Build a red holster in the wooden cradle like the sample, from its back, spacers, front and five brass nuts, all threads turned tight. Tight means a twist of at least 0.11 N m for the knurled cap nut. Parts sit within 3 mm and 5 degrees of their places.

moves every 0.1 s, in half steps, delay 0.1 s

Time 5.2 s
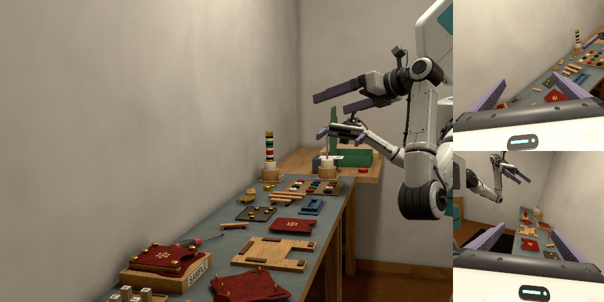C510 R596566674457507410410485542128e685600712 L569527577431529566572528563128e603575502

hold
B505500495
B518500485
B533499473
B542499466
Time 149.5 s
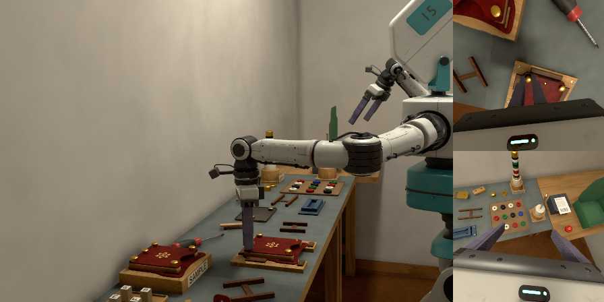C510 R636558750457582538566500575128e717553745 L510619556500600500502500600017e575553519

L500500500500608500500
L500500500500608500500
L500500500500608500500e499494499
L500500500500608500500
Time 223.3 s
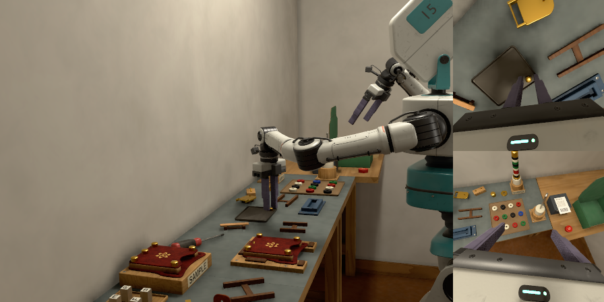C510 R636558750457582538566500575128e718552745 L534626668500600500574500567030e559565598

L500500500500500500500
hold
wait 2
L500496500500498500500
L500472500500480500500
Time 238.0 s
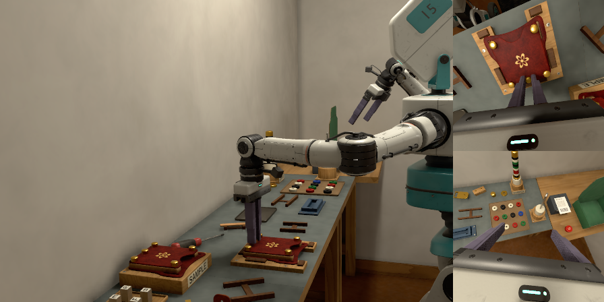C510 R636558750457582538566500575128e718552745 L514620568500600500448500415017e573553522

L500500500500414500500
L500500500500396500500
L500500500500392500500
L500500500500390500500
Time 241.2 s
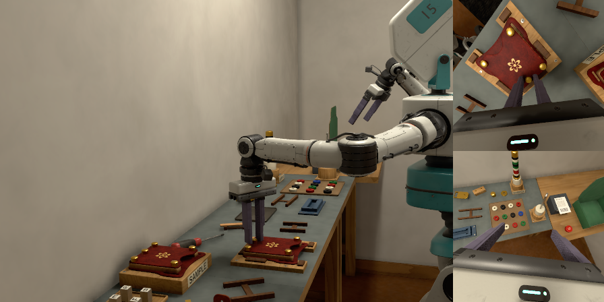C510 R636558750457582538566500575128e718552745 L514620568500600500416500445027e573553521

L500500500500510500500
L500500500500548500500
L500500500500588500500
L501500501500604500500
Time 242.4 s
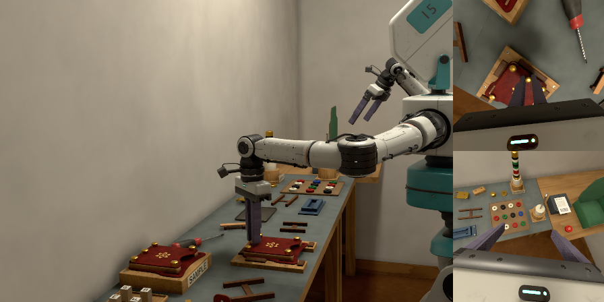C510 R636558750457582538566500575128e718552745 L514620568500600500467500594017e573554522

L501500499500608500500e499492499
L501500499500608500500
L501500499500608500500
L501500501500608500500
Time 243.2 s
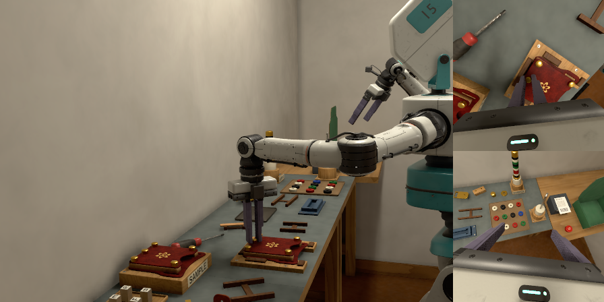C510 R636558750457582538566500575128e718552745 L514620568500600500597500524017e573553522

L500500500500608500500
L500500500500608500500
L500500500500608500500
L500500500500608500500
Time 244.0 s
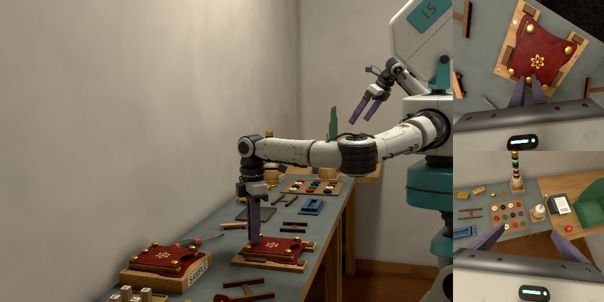C510 R636558750457582538566500575128e718552745 L514620568500600500514500401017e573553521

L500500500500600500500
L500500500500560500500
L500500500500520500500
hold
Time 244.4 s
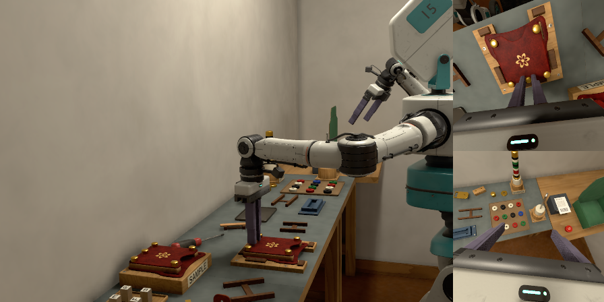C510 R636558750457582538566500575128e718552745 L514620568500600500450500414017e573553521

hold
L500500500500502500510
L500500500500496500500
L500500500500456500500
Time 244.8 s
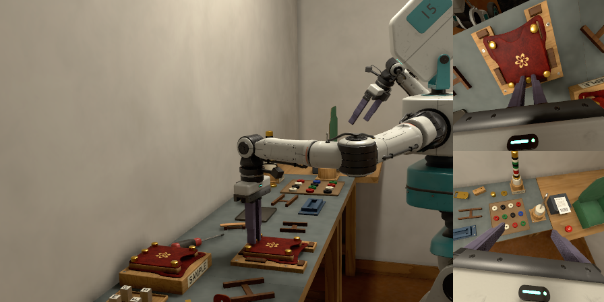C510 R636558750457582538566500575128e718552745 L514620568500600500448500415017e573553521

L500500500500412500500
L500500500500394500500
L500500500500392500500
L500500500500392500500e497494500
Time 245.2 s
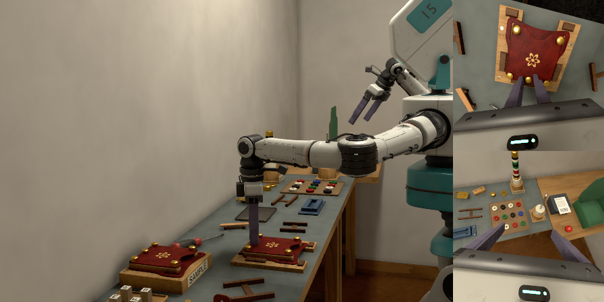C510 R636558750457582538566500575128e718552745 L514620568500600500511500401027e573554521

L500500500500392500500
L500498500500392500500
L500500500501392499500
L499500501501392501500
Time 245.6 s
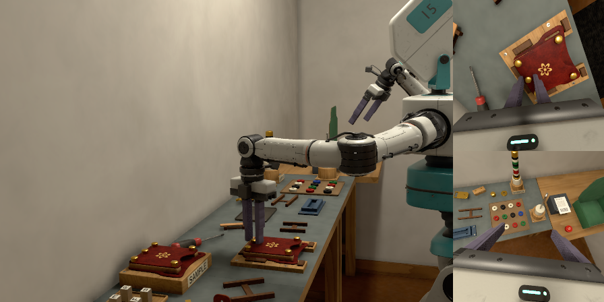C510 R636558750457582538566500575128e718552745 L514620568500600499581500441027e573553522

L500500500500392500500
L501500499500392500500
L500502500500390500500
L500500500500390500500
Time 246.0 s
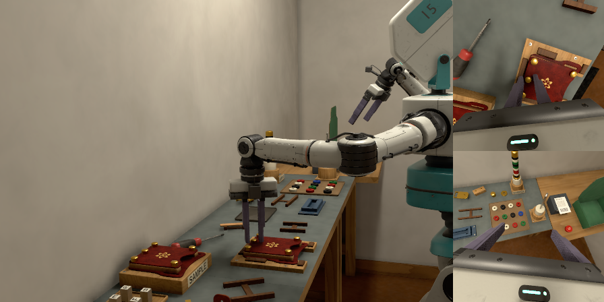C510 R636558750457582538566500575128e718552745 L514620568500600499598500520027e573553522

L500500500500392500500
L500500500500392500500
L500500500500392500500
L500500500500392500500
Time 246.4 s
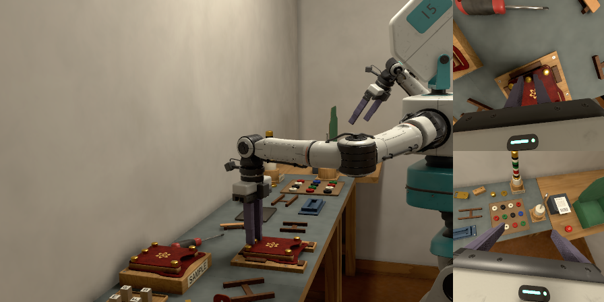C510 R636558750457582538566500575128e718552745 L514620568500600500550500586027e573554522

L500500500500392500500
L500500500500392500500
L500500500500392500500
L500500500500392500500
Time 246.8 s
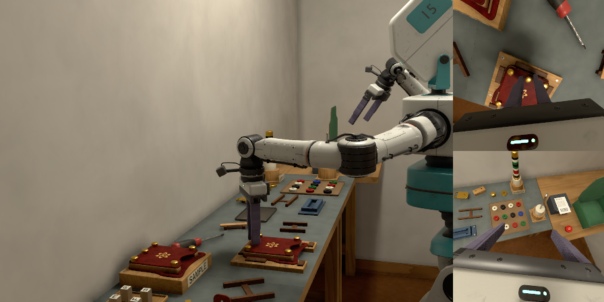C510 R636558750457582538566500575128e718552745 L514620568500600500470500595027e573554522

L500500500500392500500
L500500500500392500500e499492499
L500500500500392500500
L500500500500390500500
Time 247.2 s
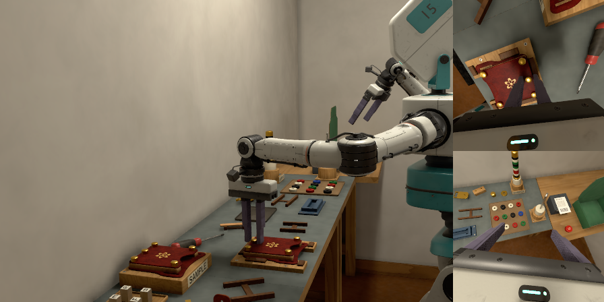C510 R636558750457582538566500575128e718552745 L514620568500600500409500542027e573553522

L500500500500390500500
L500500500500392500500
L501500501500400500500
L500500500500438500500
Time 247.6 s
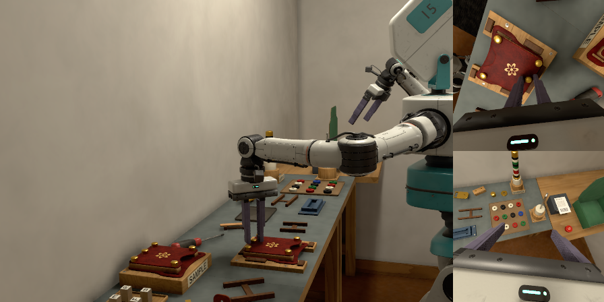C510 R636558750457582538566500575128e718552745 L514620568499600500408499461027e573553521

L500500500
hold
L500500500501500499500
hold
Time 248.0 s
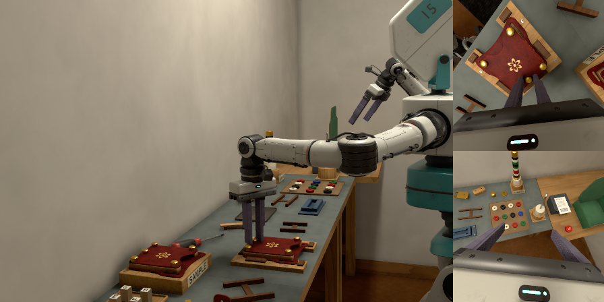C510 R636558750457582538566500575128e718552745 L514620568500600500416499445027e573553521

hold
L500500500500502500480
L500500500500512500500
L500500500499548501500
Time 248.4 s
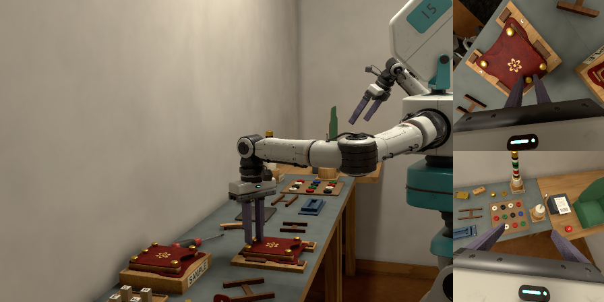C510 R636558750457582538566500575128e718552745 L514620568500600500416500446027e573553521

L500500500499588501500
L500500500500604500500
L500500500500606500500
L500500500500608500500
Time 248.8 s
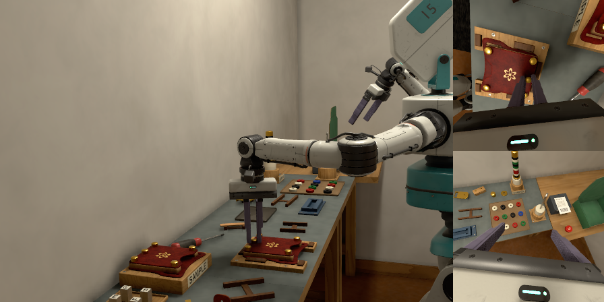C510 R636558750457582538566500575128e718552745 L514620568500600500400500509017e573553521

L500500500500608500500
L501500501500608500500
L501500501500608500500
L500500500500608500500
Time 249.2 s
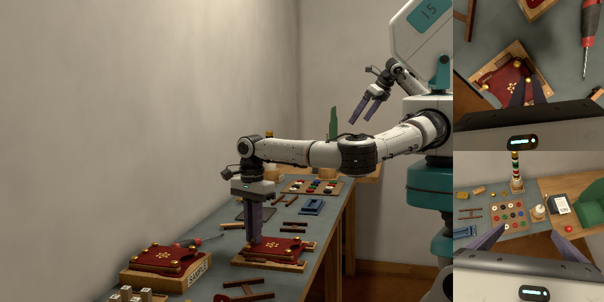C510 R636558750457582538566500575128e718552745 L514620568500600500440500580017e573553522

L501500499500608500500
L501500499500608500500
L501500499500608500500
L501500499500608500500
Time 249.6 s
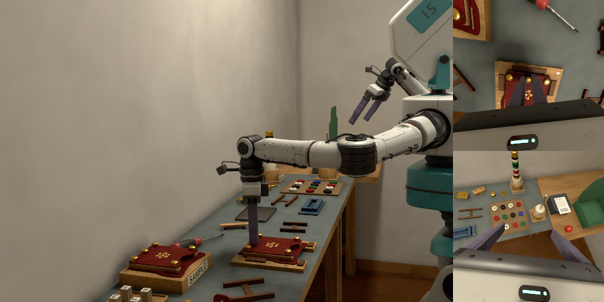C510 R636558750457582538566500575128e718552745 L514620568500600500518500598017e573554522

L500500500500608500500
L500500500500608500500
L500500500500608500500
L500500500500608500500
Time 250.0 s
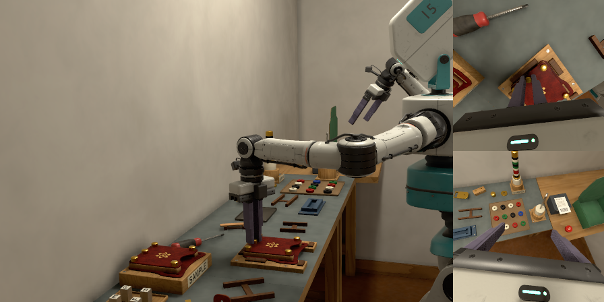C510 R636558750457582538566500575128e718552745 L514620568500600500585500553017e572554522

L500500500501608501500e501492496
L500500500501608501500
L500500500499608501500
L500500500499608501500
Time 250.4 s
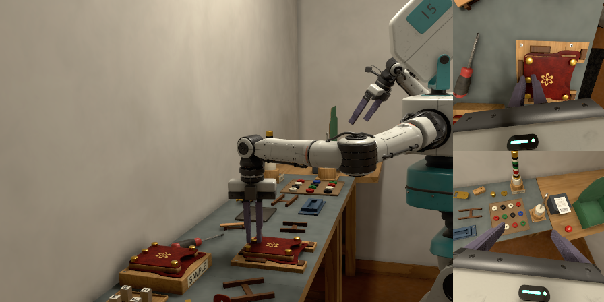C510 R636558750457582538566500575128e718552745 L514620568500600500596500472017e573553521

L500500500500608500500
L500500500500608500500
L500500500500608500500
L500500500500608500500
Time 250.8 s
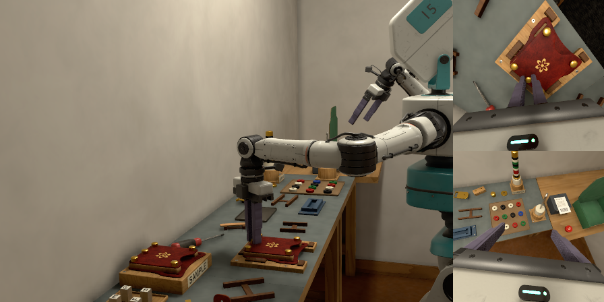C510 R636558750457582538566500575128e718552745 L514620568500600500544500410017e573553522

L500500500500608500500
L500500500500608500500
L500500500500600500500
L500500500500562500500
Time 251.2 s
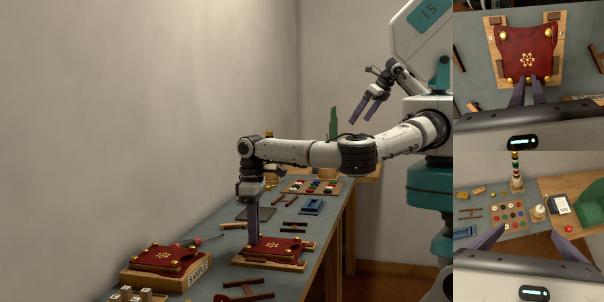C510 R636558750457582538566500575128e718552745 L514620568500600500464500407017e573553522

hold
hold
hold
L500500500500502500510
L500500500500496500500
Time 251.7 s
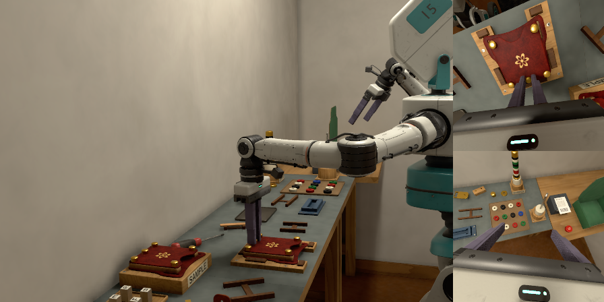C510 R636558750457582538566500575128e718552745 L514620568500600500448500414017e573553522

L500500500500458500500
L500500500500416500500
L500500500500398500500
L500500500500396500500
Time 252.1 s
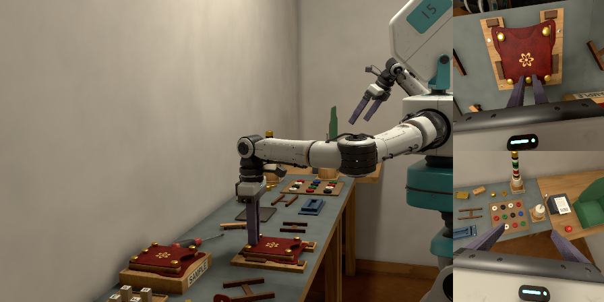C510 R636558750457582538566500575128e718552745 L514620568500600500478500402027e573554522

L500500500500394500500
L500500500500394500500
L500500500500396500500e499492499
L500500500500396500500
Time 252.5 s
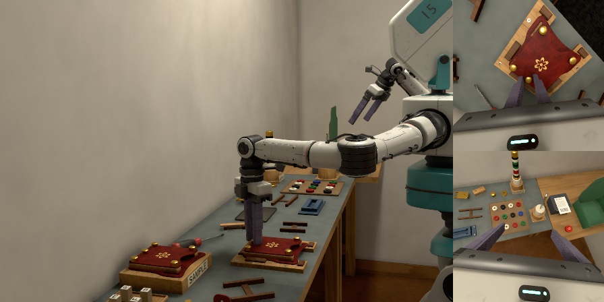C510 R636558750457582538566500575128e718552745 L514620568500600499556500417027e573554522

L500498500501396501500
L500500500500396500500
L500500500500394500500
L501502501500394500500
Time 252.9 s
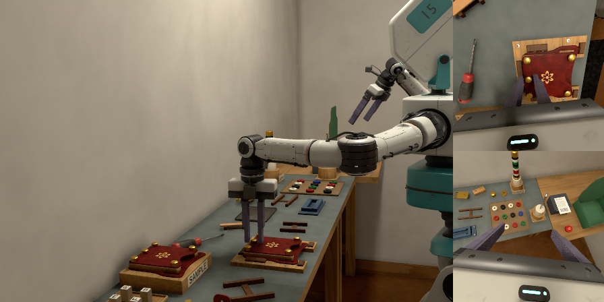C510 R636558750457582538566500575128e718552745 L514620568500600499598500482027e573553522

L500500500500396500500
L500498500501396501500
L500500500501396501500
L500500500501396499500
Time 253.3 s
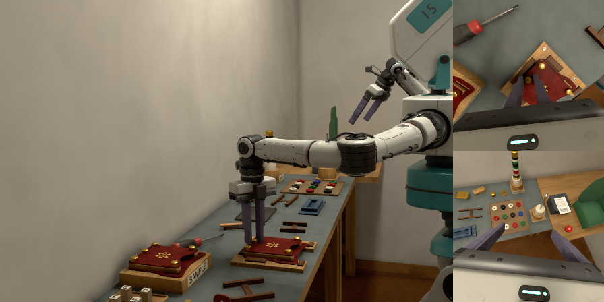C510 R636558750457582538566500575128e718552745 L514620568500600500581501559027e573553521

L500500500501394499500
L500500500500394500500
L500500500500396500500
L500500500500396500500
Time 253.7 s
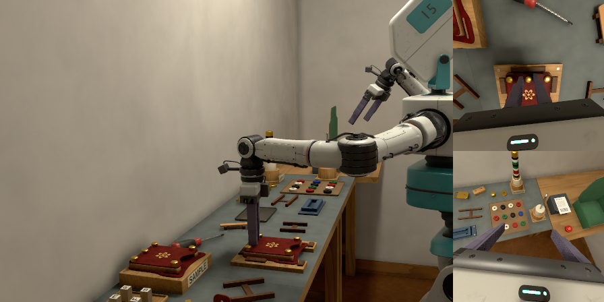C510 R636558750457582538566500575128e718552745 L514620568500600500513500599027e573553521

L500500500500396500500
L500500500499396499500
L500500500499396499500
L500500500500394500500
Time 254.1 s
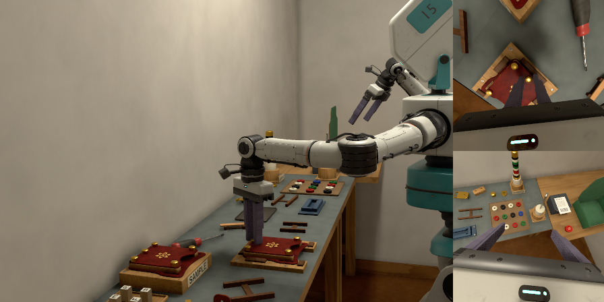C510 R636558750457582538566500575128e718552745 L514620568500600500437500578027e573554522

L500500500500394500500
L500500500500396500500
L500500500500396500500
L500500500500402500500
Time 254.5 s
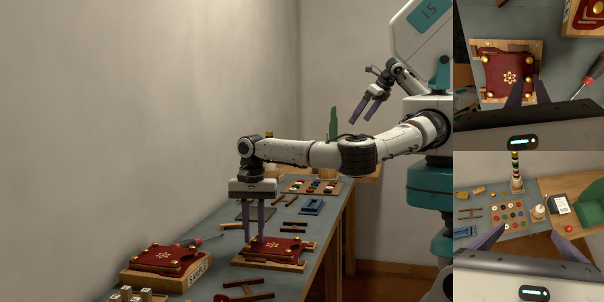C510 R636558750457582538566500575128e718552745 L514620568500600500400500508027e573554522

L500500500500440500500
L500500500500480500500
hold
hold
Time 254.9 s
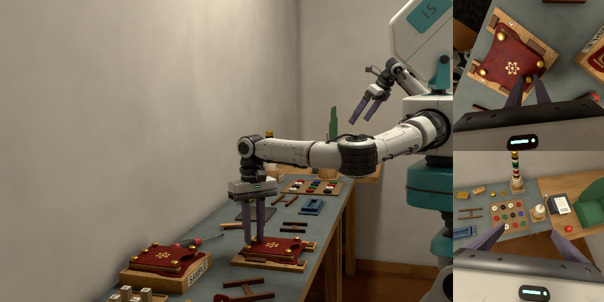C510 R636558750457582538566500575128e718552745 L514620568500600499407500462027e573554522

L500500500500502500480
L500500500500512500500
L500500500500548500500e499492499
L500500500500584500500
